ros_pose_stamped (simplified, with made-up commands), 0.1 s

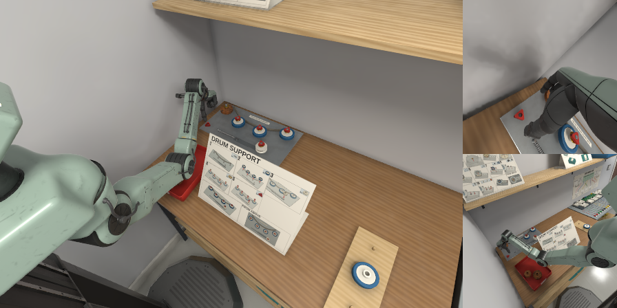R 744 361 96, 0 0 -100, 89 45 0, 62, tips 20 -1 149, 20 109 150, 8 53 90, -14 49 80. Base. Camera 123 -403 855, 45 47 -76, 62 -77 -10
pose: {position: {x: 0.7436, y: 0.3613, z: 0.0962}, orientation: {x: -0.525, y: -0.851, z: 0.001, w: 0.002}}
gripper: {position: 0.0624}
thumb: {thumb_x: 0.0199, thumb_y: -0.0007, thumb_z: 0.1488}
index: {index_x: 0.0196, index_y: 0.1089, index_z: 0.1502}
middle: {middle_x: 0.0075, middle_y: 0.0526, middle_z: 0.0895}
ring: {ring_x: -0.0135, ring_y: 0.0485, ring_z: 0.0799}
base: {forward: 0.0000, left: 0.0000, turn_left: 0.000}

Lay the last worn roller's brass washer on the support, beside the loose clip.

pose: {position: {x: 0.7666, y: 0.3571, z: 0.0986}, orientation: {x: -0.542, y: -0.841, z: 0.000, w: 0.000}}
gripper: {position: 0.0487}
thumb: {thumb_x: 0.0199, thumb_y: 0.0093, thumb_z: 0.1488}
index: {index_x: 0.0196, index_y: 0.0984, index_z: 0.1452}
middle: {middle_x: 0.0077, middle_y: 0.0523, middle_z: 0.0903}
ring: {ring_x: -0.0134, ring_y: 0.0479, ring_z: 0.0802}
